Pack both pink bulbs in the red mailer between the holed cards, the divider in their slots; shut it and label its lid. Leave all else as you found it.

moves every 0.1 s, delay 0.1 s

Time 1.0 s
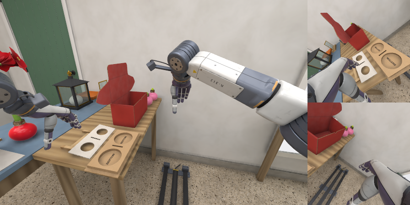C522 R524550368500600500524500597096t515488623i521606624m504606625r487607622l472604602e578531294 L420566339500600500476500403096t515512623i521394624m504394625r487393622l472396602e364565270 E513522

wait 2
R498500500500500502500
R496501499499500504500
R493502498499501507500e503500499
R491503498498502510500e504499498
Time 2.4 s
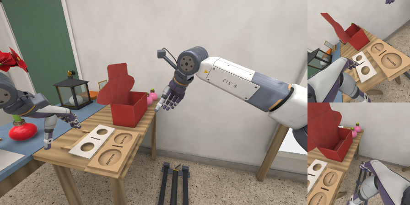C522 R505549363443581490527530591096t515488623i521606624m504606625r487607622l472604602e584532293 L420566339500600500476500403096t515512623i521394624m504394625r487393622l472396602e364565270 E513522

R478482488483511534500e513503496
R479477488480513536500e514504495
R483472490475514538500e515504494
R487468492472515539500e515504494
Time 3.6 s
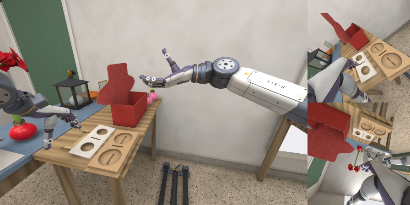C522 R503507364432446550432572486096t515488623i521606624m504606625r487607622l472604602e603538284 L420566339500600500476500403096t515512623i521394624m504394625r487393622l472396602e364565270 E513522

R542491524447509545500e516507490
R541499526446508546500
R534505525445507547500
R522508523445506547500
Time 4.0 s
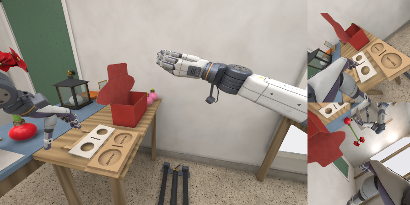C522 R521505376472471591405495469096t515488623i521606624m504606625r487607622l472604602e609540280 L420566339500600500476500403096t515512623i521394624m504394625r487393622l472396602e364565270 E513522

R508510519447506547500
R495511514450506545500
R485514509453506542500e484494511
R482517506454508540500e482492511
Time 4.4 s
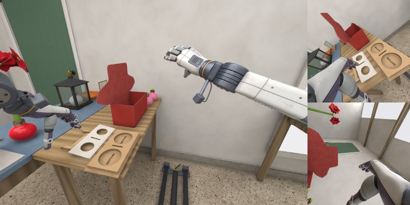C522 R524512384480529594433427508096t515488623i521606624m504606625r487607622l472604602e607539281 L420566339500600500476500403096t515512623i521394624m504394625r487393622l472396602e364565270 E513522

R482519503456510537500e480491511
R484523501460513531500e480492511
R488526500464515523500
R493527499469516515500
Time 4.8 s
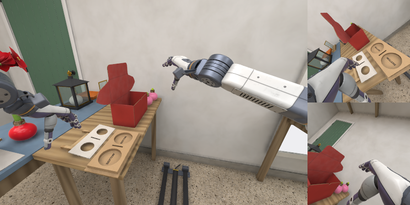C522 R517523384468566568478425563096t515488623i521606624m504606625r487607622l472604602e600536286 L420566339500600500476500403096t515512623i521394624m504394625r487393622l472396602e364565270 E513522

R497527498472516508500
R500526495475516503500
R502525492476515501500
R502523490479513499500e482496507
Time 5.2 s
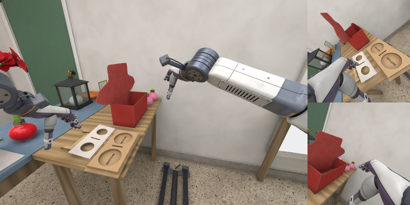C522 R516535382472585545504454589096t515488623i521606624m504606625r487607622l472604602e592533289 L420566339500600500476500403096t515512623i521394624m504394625r487393622l472396602e364565270 E513522

R503521489481512497500e483498507
R504519488482510495500e484498506
R506516488484508493500e485496504
R507513488486506492500e486497504
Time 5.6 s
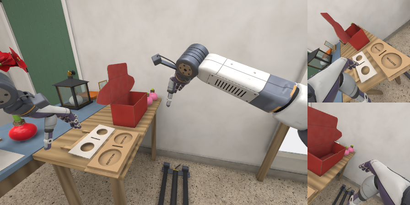C522 R518544376481595524517480596096t515488623i521606624m504606625r487607622l472604602e586532292 L420566339500600500476500403096t515512623i521394624m504394625r487393622l472396602e364565270 E513522

R508511490488505492500e488497503
R508509491489504492500e489498503
R507507492491502492500e491498502
R506505493493501493500e493499502
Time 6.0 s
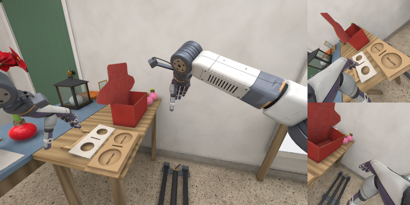C522 R522548371493599508523494597096t515488623i521606624m504606625r487607622l472604602e581531293 L420566339500600500476500403096t515512623i521394624m504394625r487393622l472396602e364565270 E513522

R505504494494501495500
R504503496496501496500
R502502498
R500501499499500499500
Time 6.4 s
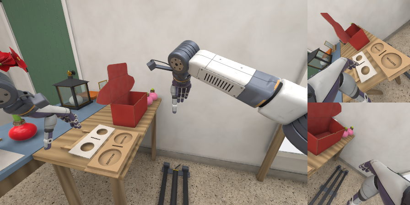C522 R524550369500600501524499597096t515488623i521606624m504606625r487607622l472604602e578530294 L420566339500600500476500403096t515512623i521394624m504394625r487393622l472396602e364565270 E513522

hold
hold
R499504496
R497511490
